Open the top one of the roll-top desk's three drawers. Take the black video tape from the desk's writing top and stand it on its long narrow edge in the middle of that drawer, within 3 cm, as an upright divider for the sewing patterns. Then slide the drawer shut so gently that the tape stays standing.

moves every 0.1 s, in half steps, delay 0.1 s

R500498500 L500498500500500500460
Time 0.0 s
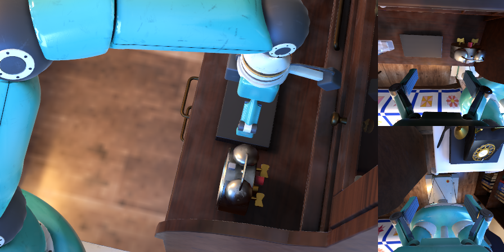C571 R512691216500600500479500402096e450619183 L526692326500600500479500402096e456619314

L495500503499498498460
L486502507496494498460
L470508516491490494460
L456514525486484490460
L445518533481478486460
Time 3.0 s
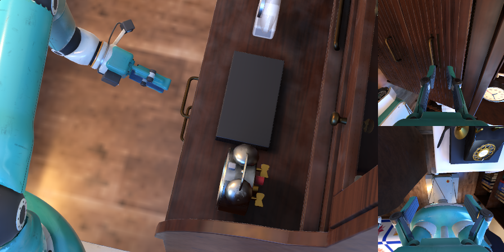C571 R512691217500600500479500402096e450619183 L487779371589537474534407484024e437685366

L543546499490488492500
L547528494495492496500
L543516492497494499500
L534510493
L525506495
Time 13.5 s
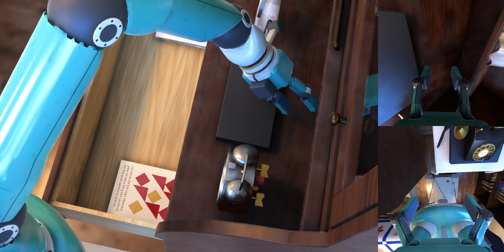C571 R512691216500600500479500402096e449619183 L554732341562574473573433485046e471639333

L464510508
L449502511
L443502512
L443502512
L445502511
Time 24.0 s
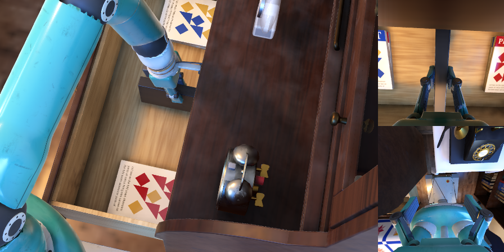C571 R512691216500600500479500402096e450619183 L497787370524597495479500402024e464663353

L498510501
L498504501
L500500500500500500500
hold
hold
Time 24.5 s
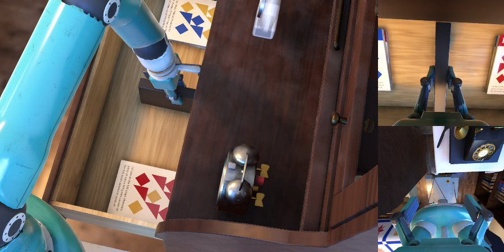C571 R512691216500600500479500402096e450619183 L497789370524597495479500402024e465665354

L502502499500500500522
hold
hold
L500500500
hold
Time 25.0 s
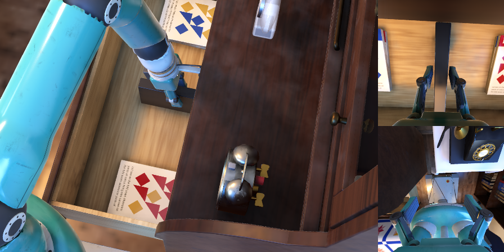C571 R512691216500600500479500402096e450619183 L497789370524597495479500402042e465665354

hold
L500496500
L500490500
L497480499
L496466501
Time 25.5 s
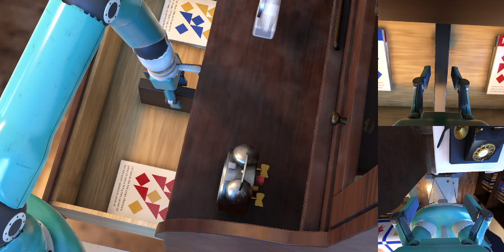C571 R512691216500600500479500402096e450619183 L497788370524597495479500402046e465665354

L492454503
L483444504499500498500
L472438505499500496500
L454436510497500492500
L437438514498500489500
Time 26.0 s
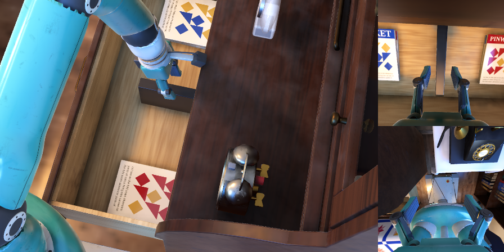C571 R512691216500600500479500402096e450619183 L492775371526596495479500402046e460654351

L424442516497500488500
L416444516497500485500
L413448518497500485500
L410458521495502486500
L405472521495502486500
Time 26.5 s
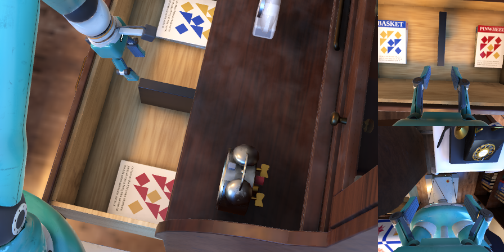C571 R512691216500600500479500402096e450619183 L471760376538592493480501402046e444642348

L403484521497500488500
L400492520497500488500
L400498520497500488500
L411508519498500487500
L430520514498500487500
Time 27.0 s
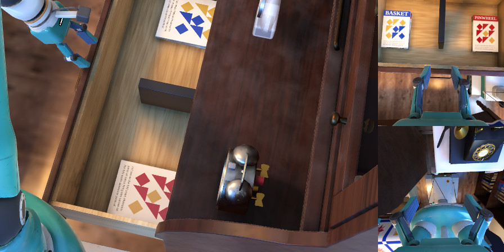C571 R512691216500600500479500402096e450619183 L444757381549587490479500402046e429644351

L456538511497500488500
L480552506497500488500
L498558501498500489500
L506554498499500491500
L508540497
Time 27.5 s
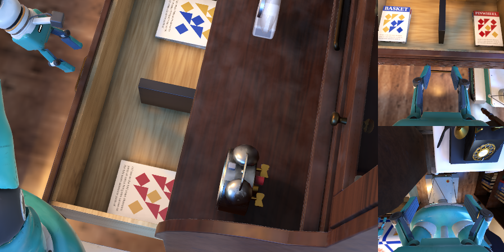C571 R512691216500600500479500402096e450619182 L437769383559580487479500402046e419658359

L504526499501498497500
L502510499
L500502500500500500500
L500498500
hold
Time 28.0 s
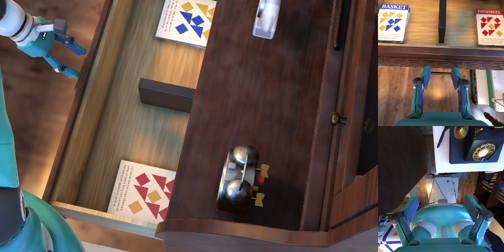C571 R512691216500600500479500402096e449619183 L438775383560579487479500402046e418664361

hold
L502498499
L506498498
L512498497
L517496496
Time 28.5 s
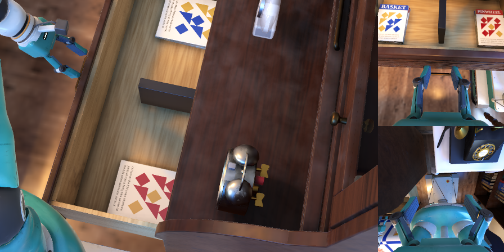C571 R512691216500600500479500402096e450619183 L439775382560579487479500402046e418664361

L525496495
L534498493
L548498489
L560498488
L566498486
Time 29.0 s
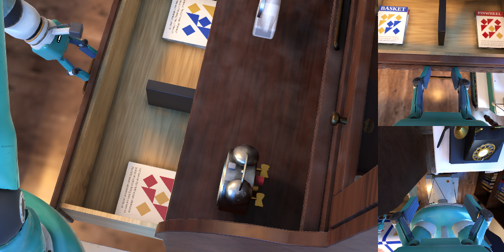C571 R512691216500600500479500402096e450619183 L447774380560579488479500402047e423662361

L570498486
L572498485
L572498485
L572498485
L572498485
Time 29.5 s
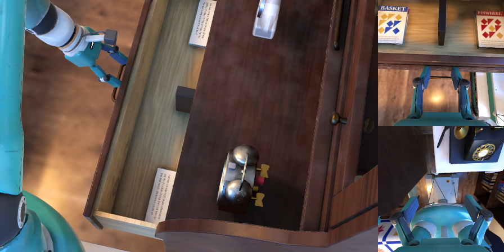C571 R512691216500600500479500402096e449619183 L465775377560579488479500402047e433660360

L572498485
L572496485
L572496485
L572496485
L572496485
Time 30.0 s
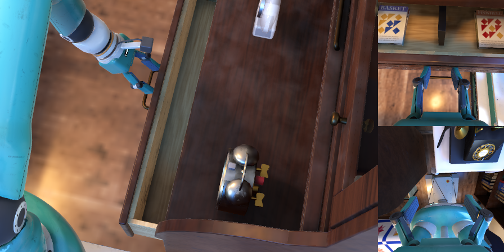C571 R512691216500600500479500402096e449619183 L483775373559579488479500402047e443659359

L567498485
L560498488
L551498489
L540496492
L532496493
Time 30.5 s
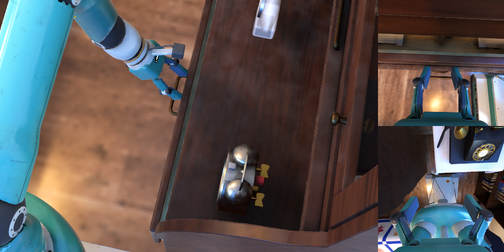C571 R512691216500600500479500402096e449619183 L498775370560579487479500402046e453660357

L525496495
L524496496
L521498495
L518498498
L513498498
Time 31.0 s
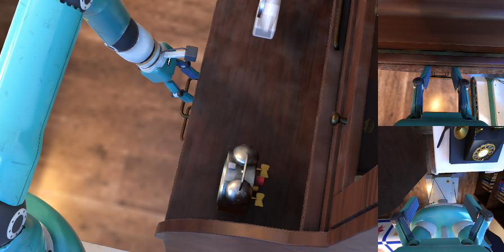C571 R512691216500600500479500402096e450619183 L504775368560579487479500402046e456660356

hold
hold
L503492498
L492488498
L470478499
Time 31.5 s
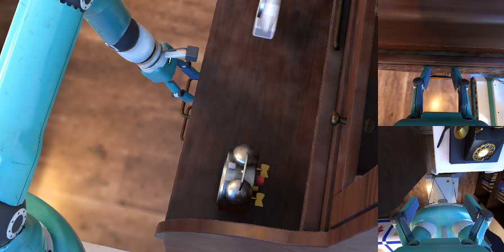C571 R512691217500600500479500402096e450619183 L504774368560579487479500402046e456660355

L447472500
L431466501
L426462502
L431464501
L440470500
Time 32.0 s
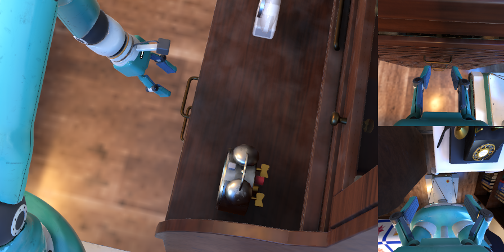C571 R512691216500600500479500402096e450619183 L488766369560579488479501402046e448652354

L457478501
L473484499
L487492502
hold
hold
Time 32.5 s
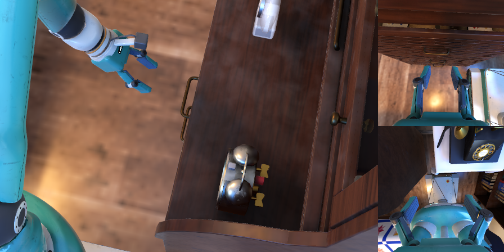C571 R512691216500600500479500402096e450619183 L480762369560579487479500402046e442647353

hold
hold
hold
hold
hold
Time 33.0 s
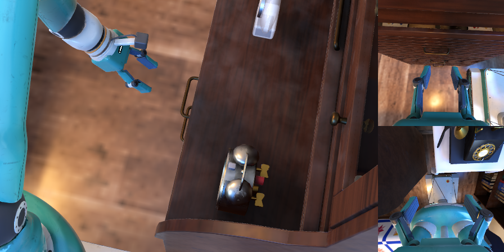C571 R512691216500600500479500402096e450619183 L480762369560579487479500402046e442648353

hold
hold
hold
hold
hold
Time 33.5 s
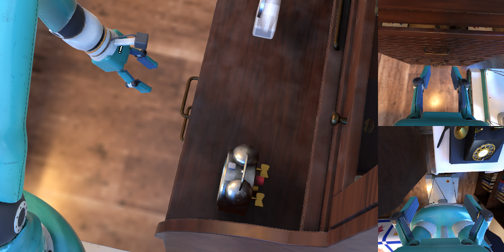C571 R512691216500600500479500402096e449619183 L480762369560579487479500402046e442648353

hold
hold
hold
hold
hold
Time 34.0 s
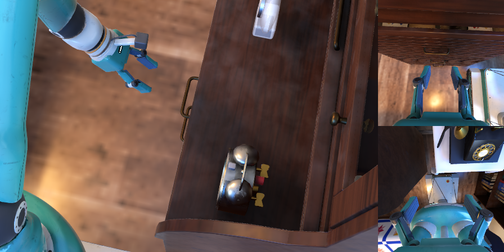C571 R512691216500600500479500402096e450619183 L480762369560579487479500402046e442648353

done
